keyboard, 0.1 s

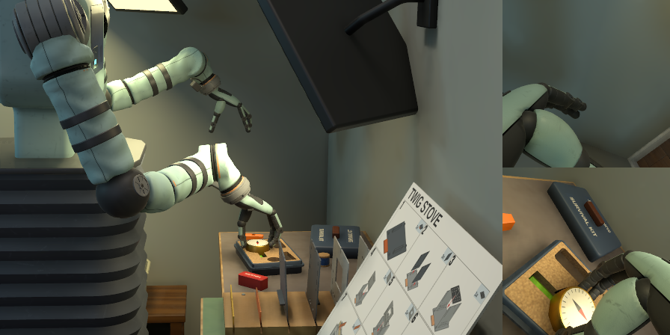R 19 526 1670, 0 100 0, 97 0 24, 43, tips 13 9 104, 18 64 105, 3 64 106. L -55 380 2214, 0 100 0, -99 0 -14, 81, tips 13 10 103, 18 -89 104, 3 -89 105. Camera 568, 0 21 98, 100 -1 0

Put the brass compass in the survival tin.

R> z2 index 0 1 0 middle 0 1 0
